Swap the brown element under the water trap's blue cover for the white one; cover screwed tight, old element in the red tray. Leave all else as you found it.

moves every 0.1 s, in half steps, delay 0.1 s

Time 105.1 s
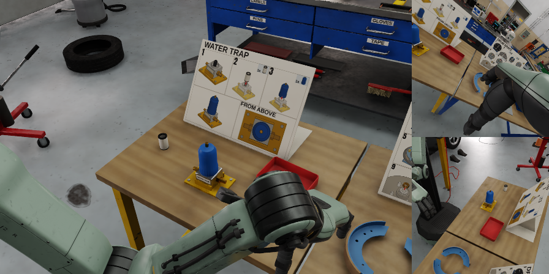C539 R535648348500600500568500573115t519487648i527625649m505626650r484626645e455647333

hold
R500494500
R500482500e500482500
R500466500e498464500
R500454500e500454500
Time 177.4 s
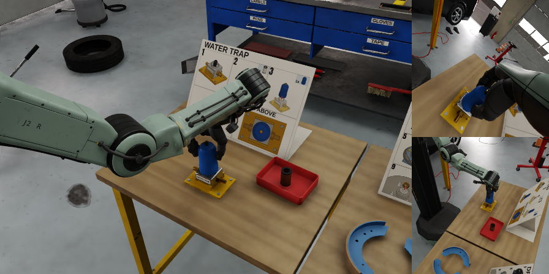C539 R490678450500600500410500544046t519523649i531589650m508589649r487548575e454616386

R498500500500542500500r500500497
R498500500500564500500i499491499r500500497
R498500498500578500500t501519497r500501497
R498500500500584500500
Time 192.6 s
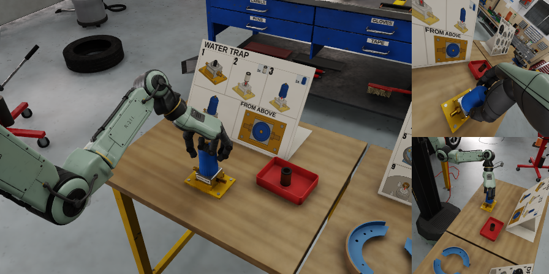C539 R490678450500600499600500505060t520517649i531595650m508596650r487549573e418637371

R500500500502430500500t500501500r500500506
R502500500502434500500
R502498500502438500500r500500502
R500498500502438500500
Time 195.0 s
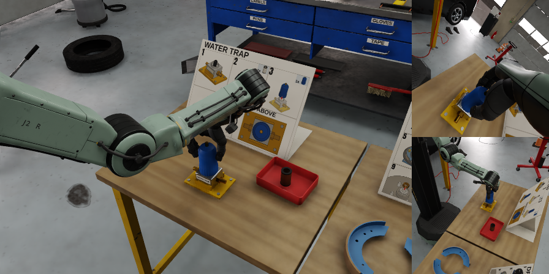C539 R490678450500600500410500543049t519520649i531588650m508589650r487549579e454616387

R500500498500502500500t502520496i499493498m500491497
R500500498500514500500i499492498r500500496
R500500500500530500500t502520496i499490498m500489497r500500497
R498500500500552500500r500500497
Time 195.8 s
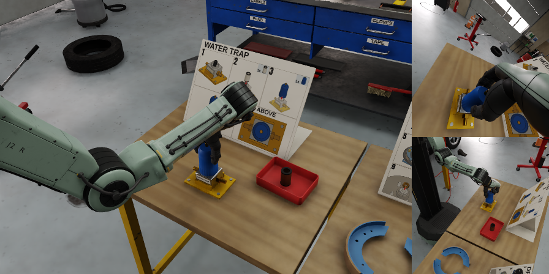C539 R490678450499600499459500591046t519523649i531588650m509588650r487549571e440630373

R498500498502580498500
R498500498502576498500r500501497
R498500498500570498500
R498500500500568498500
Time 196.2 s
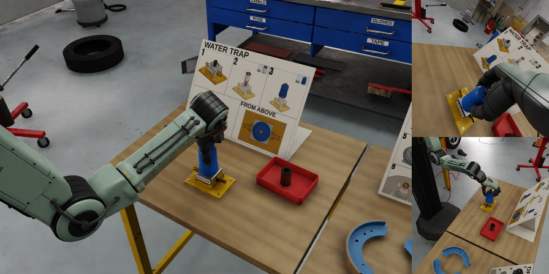C539 R490678450500600500515500599046t519523649i531588650m509588650r487551568e426637364

R500500500500566500500m499489497r499501499
R498500498500564500500
R498500498498564498500
R498500500498562498500
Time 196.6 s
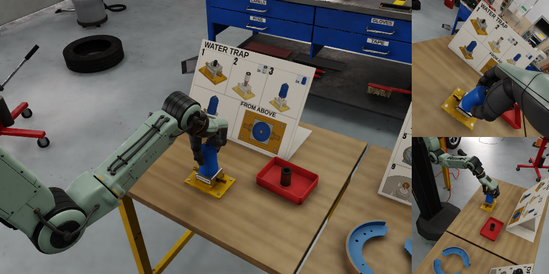C539 R490679450499600500560500580046t519523649i531588650m508588650r486551567e419639361

R498500500500562498500
R498500498500562498500
R500500500498560500500
R500500500498562500500
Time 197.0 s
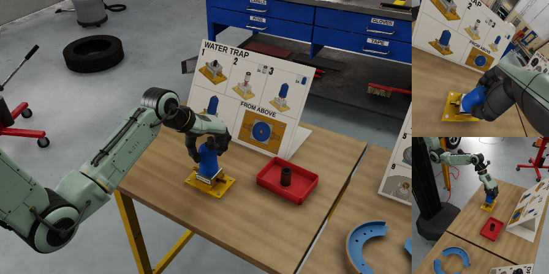C539 R490679450500600501590500544046t520523649i531588650m508588650r486552567e416639364

R498500500498566500500
R498500500498570500500
R498500500498574500500
R498500500496578500500
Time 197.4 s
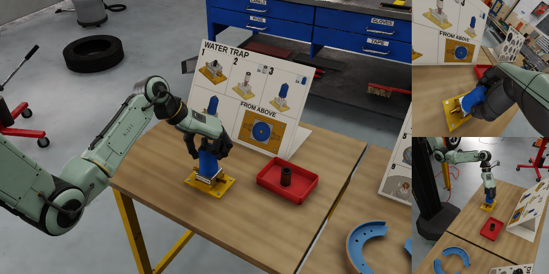C539 R490679450500600501600500492046t520523649i531588650m508588650r486552567e418637373

R498500500496582500500
R500500500498576500500t502514498i499492499m500492498
R500500500498550502500t500505500i500497500m500497500
R498500500498520502500t500499500i500501500m500501500
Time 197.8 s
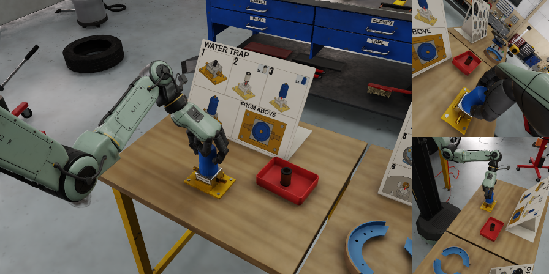C539 R490679450500600501583500444047t520522649i531588650m508588650r486552567e423630387

hold
R498500500498490500500i500501500m500501500
R500500500500460500500t500499500i500501500m500501500
R500500500500430500500t500497500i500503500m500503500
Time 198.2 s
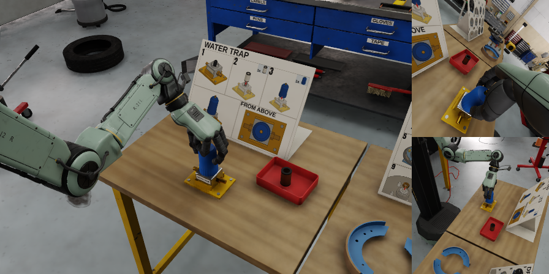C539 R490679450500600500589500454050t520521649i531590650m508590650r486552567e422631384

R500500498500420500500t500496500i500505500m500506500r500499503
R500498498500420500500m500506499r500499506
R500500498502424500500t500499500i499502500m500502500r500499507
R500500500502428500500r501499507
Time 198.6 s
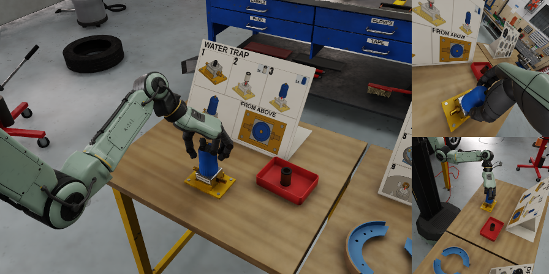C539 R490679450500600499599500512059t520517649i531595650m508596650r486550573e417638370

R502500500502432500500r501499506
R502498500502436500500m500499500r501498505
R500500498502438500500r500499503
R502500498502438500500
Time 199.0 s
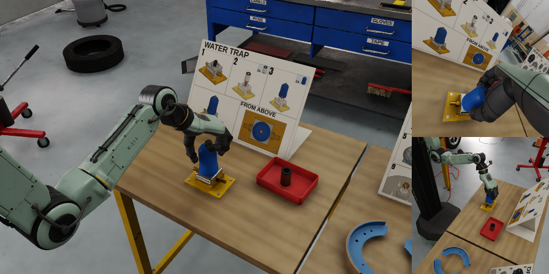C539 R490679450500600499581500558058t520518649i530595650m508595650r487548579e416639363

R502500498502440500500
R502500500502440500500
R500500500500438502500
R500500500500438502500
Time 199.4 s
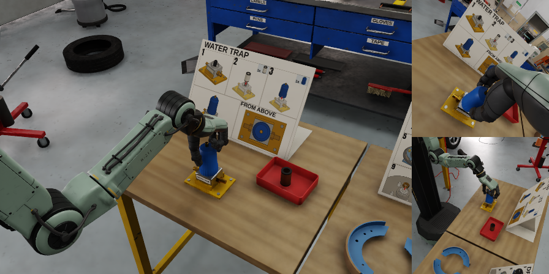C539 R490679450500600499546500589058t520518649i530595650m508595650r487548580e420639362

R502498500502436502500
R502500500500434502500
R502498500500430500500
R502498500500426502500
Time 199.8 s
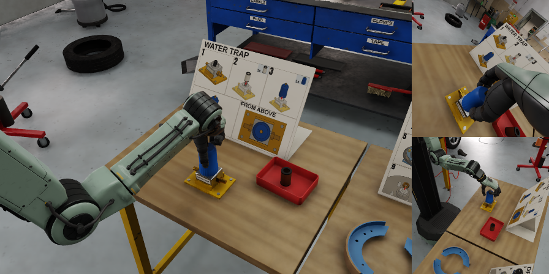C539 R490679450501600500497500600058t520518649i530595650m508595650r487548580e430636366

R502500500500422502500
R502500500500418502500
R500498500498416502500
R500496500498414502500
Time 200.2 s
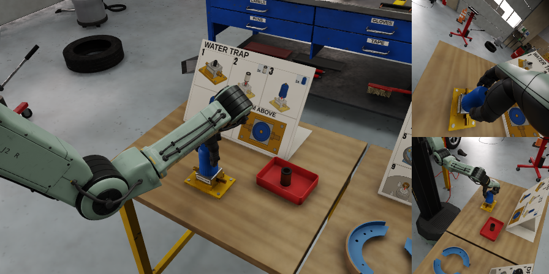C539 R490679450501600500440500580058t520518649i530595650m508595650r487548580e444627376

R500498500498414502500
R500498500498432502500t500504500i500496500m500496500
R500498500498466500500t500507500i500493500m500492500
R498498498498490500500t500510500i500490500m500490500
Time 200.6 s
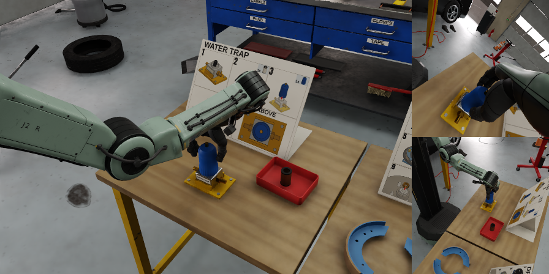C539 R490679450500600500410500544052t520520649i530592650m508591650r487548580e454616386

R498498498t500505500i500494500m500494500
Rt500501499i500499499m500499499
R500498500500500500500t501508499i500497499m500496498r500500499
Rt501515497i500494498m500493497r500500496
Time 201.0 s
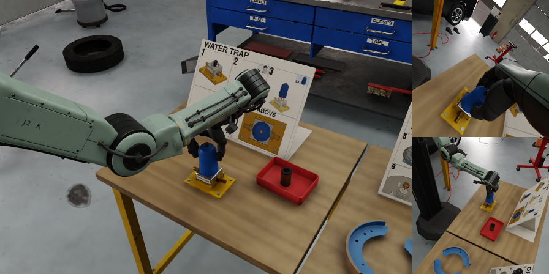C539 R490679450500600500410500543048t519521649i531588650m508588650r487548580e454616387

R500498498500508500500t502524495i499489498m500489496
R500498498500520500500t503531492i498486497m500485495r500500496
R500498500500538500500r500500497
R498498500500558500500t503531492i498485497m500484495r500500497
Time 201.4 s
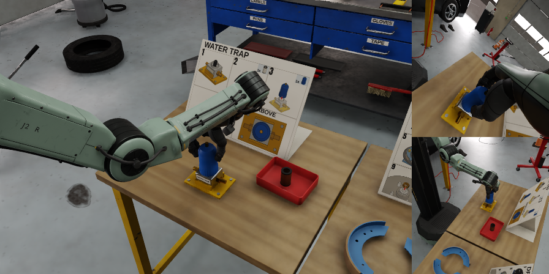C539 R490679450500600499417500556045t519523648i531587650m508588650r487549575e451620383

R498500500500572500500r500500497
R498500498500574498500r500501497
R498500498502574498500
R500500500502574500500t504531492r500501497
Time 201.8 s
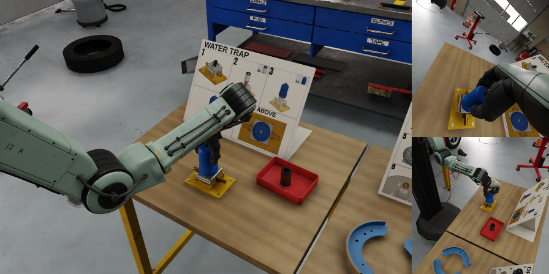C539 R490679450500600500459500591045t518523648i531587650m508588650r487549571e439630372

R500500500500574500500
R500500500500576498500
R498500500500574498500r500501498
R498500498500568498500
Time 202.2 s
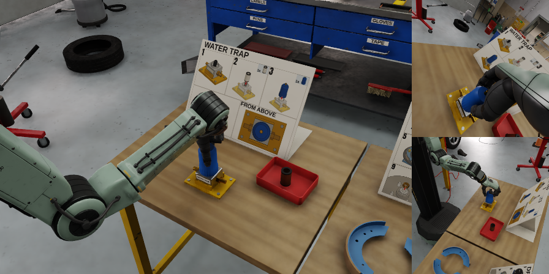C539 R490679450499600500515500599045t519523648i531587650m508588650r487550569e427637364

R498500498500564498500
R498500500500564498500
R500500500500562498500
R500500498498554498500
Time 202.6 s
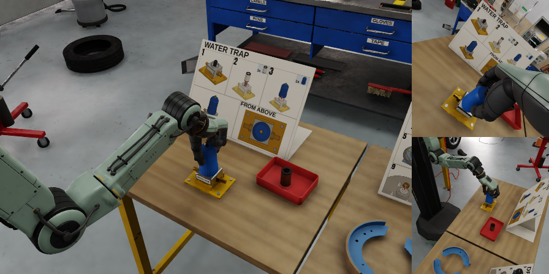C539 R490679450499600501559500580045t519524648i531587650m508588650r487551567e419639361

R498500498498544498500
R500500500500530500500
R500498498500518500500
R498498498498514500500t505531492r500501500
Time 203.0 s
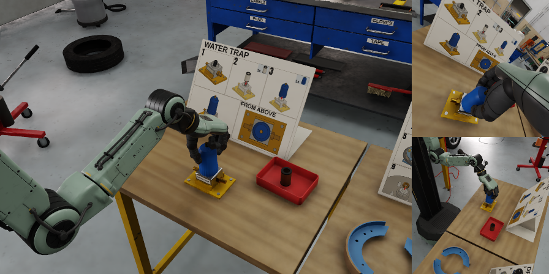C539 R490679450500600501577500563045t519524648i531587650m508588650r487551567e417640361

R498500500498514498500
R500500500498512498500
R500498498500512500500
R500498500500512500500
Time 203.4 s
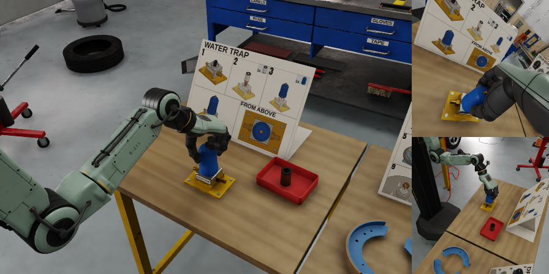C539 R490679450500600500583500555045t520524648i531587650m508588650r487552567e416640362

R500500500498512500500
R498498500500514500500
R500498498500514500500
R500498500500514500500
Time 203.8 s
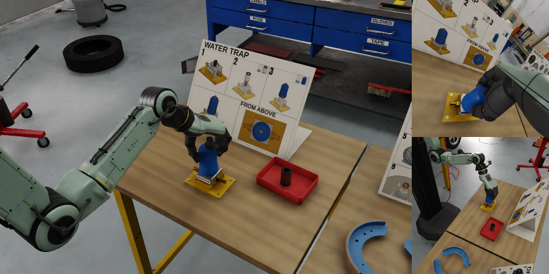C539 R490679450500600500588500547045t519524648i531587650m508588650r487552567e416639363

R500498500500514500500
R500498498500514500500
R500498498498514500500
R500498500498514500500
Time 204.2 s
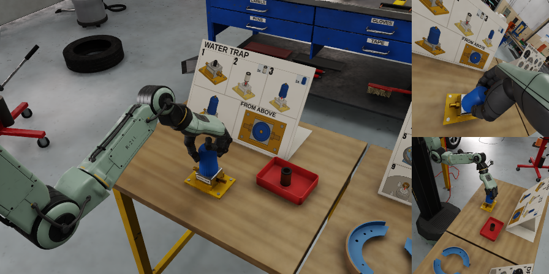C539 R490679450500600500592500538045t519524648i531587650m508588650r487552567e416639364

R500498498500514500500
R500498498500514500500
R500498498500514500500t507531492i497484496
R500498498500522500500
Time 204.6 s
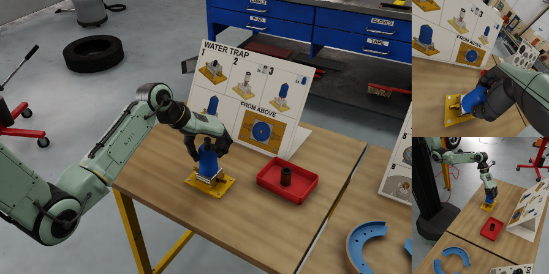C539 R490679450500600500596500529045t518524648i531587650m508588650r487552567e416639366

R500498498498534500500
R500498498498532500500
R500498498500522500500
R500500498500496500500
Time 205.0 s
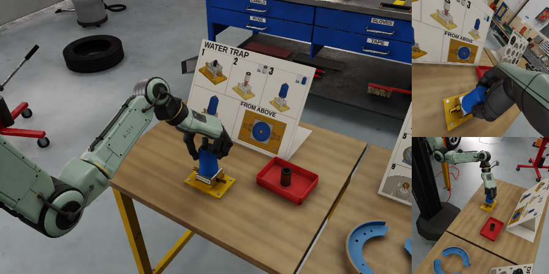C539 R490679450500600500599500510045t517524648i531587650m509588650r487552567e417638370

Rt511531492i498485497m499483495
hold
hold
hold
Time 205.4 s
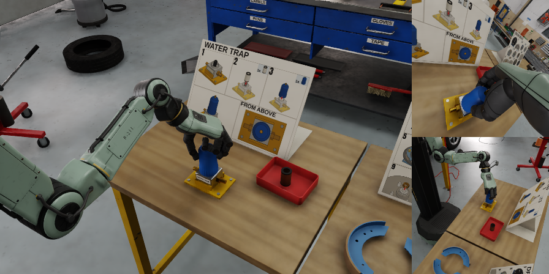C539 R490679450500600500599500516045t519523649i532587650m508588650r487552567e417638369

R498500500500500500500t506524495i498488498m499488497
R498500500500496500500t502508499i499496499m500496499
R498500500500496500500t500499500i500501500m501500500
R498500500500496500500m500501500
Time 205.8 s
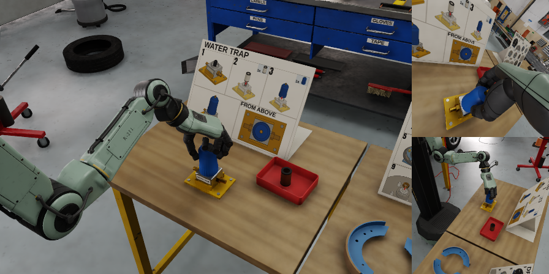C539 R490679450500600500598500518047t520522649i532588650m508589650r487552567e417638368

R498500500500494500500t500499500
R500498500500492500500i499500500
R500482500500484500500t500497500i500502500m500502500
R500462500500474500500t500494500i500506500m500506500r500499503
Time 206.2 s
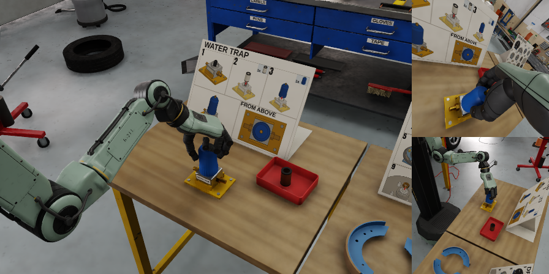C539 R490677450501600500597500526050t520521649i531590650m508590650r487552567e416639367

R498436500500468502500t500491500i500510500m500511499r500499506
R498420496500466502500t500491500i499511500m500511499r500499506
R491418489500464500500t500491500i499511500m500510500r500499507
R483428479500462500500t500490500i500510500m500509500r500499506
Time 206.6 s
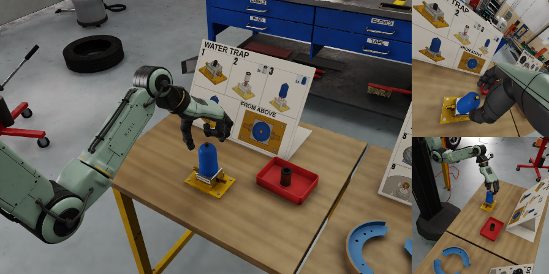C539 R489662449500600500587500550073t519511649i531602650m508603650r487550574e418638366

R474446470500464500500i500506500r500498505
R471466464500464502500
R474482468500466502500
R480492475498472502500r500500501
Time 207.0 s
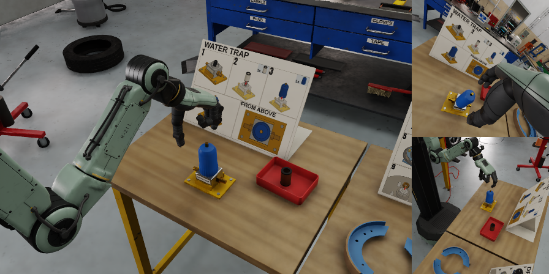C539 R483653442501600501570499572086t519503649i531608650m508609650r487548579e417640361

R489498487498484502500
hold
hold
hold
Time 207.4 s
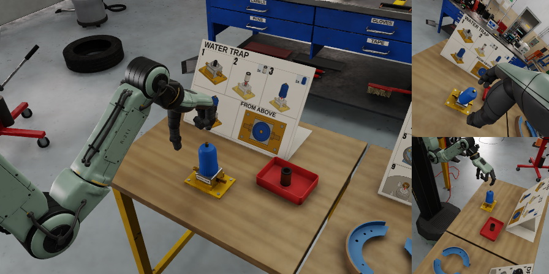C539 R482653440500600500564500577086t519503649i531608650m508609650r487548580e417640360

hold
hold
hold
hold
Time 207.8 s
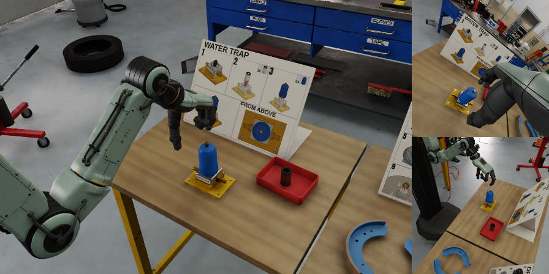C539 R482653440500600500564500576086t519503649i531608650m508609650r487548580e417640360

hold
hold
hold
hold
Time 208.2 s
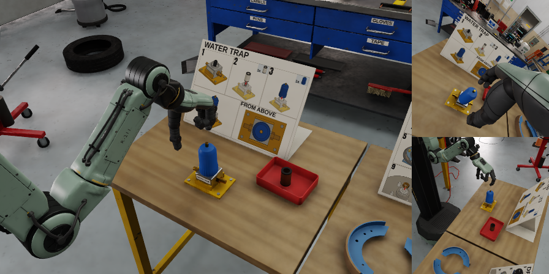C539 R482653440500600500564500576086t519503649i531608650m508609650r487548580e417640360

done
